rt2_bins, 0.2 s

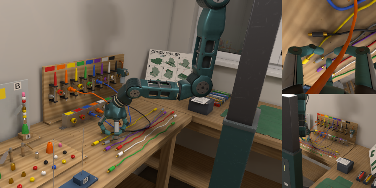R 351 164 864, -1 0 -100, -98 -19 1, 30, tips 0 -24 136, 20 12 136, -20 12 136. Base. Camera -167 1000 1403, 42 -85 -32, -88 -47 10

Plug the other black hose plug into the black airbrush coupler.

0 138 122 128 128 128 128 202 128 128 128 128 128 128 128 128 128 128 128 128
